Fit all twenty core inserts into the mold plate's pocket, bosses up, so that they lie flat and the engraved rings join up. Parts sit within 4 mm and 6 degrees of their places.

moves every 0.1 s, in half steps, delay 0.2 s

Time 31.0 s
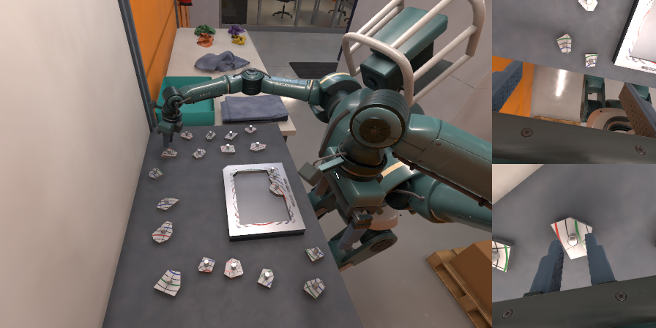C542 R429658450477597505521500598026e511598479 L545592321499600500486500599110e610554286

R500500500
hold
R500502500
R498512498
R498524496
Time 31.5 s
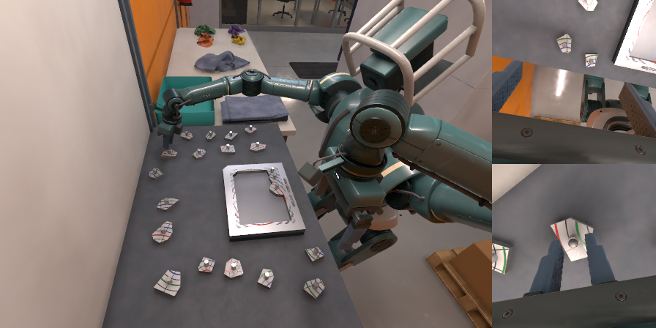C542 R429659450476597505521500598026e511599479 L545593321499600500486500599110e610554286

R500530496
R500532498
R500524500
R500514500
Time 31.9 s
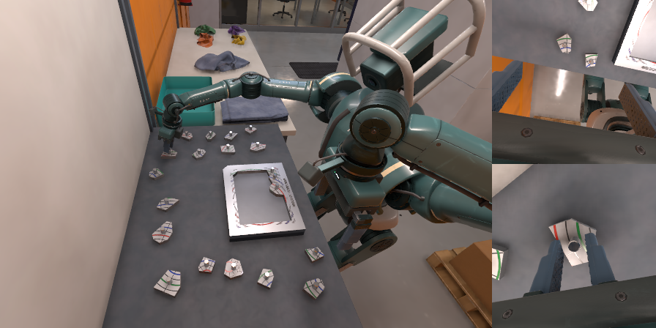C542 R429664450476597505521500598026e510601478 L545593321499600500486500599110e610554286

R500506500
hold
hold
R500500500500500500474
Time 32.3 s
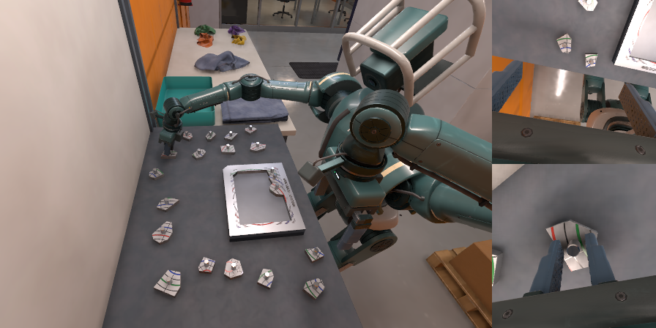C542 R429667450476597505521500598026e510603477 L545593321499600500486500599110e610554286

hold
hold
hold
R500496500
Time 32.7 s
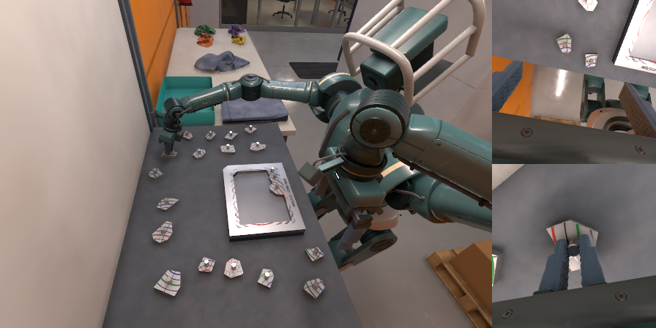C542 R429667450476597505521500598013e510603477 L545593321499600500486500599110e610554286

R500484500
R500468500
R502446498
R508432495500496500500
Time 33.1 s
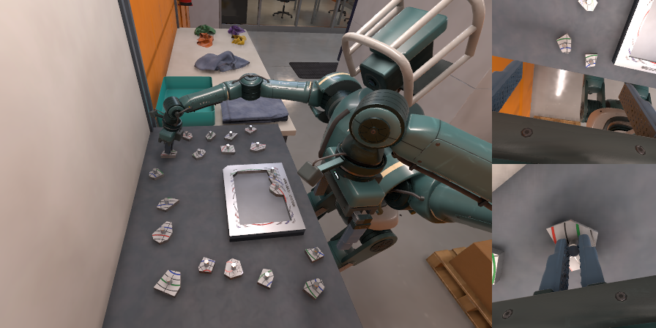C542 R429665450476597506521500598013e510603477 L545593321499600500486500599110e610554286

R525428486500490500500
R544436475500482500500e513458541
R567458461500470500500e518466551
R588478450500462500500
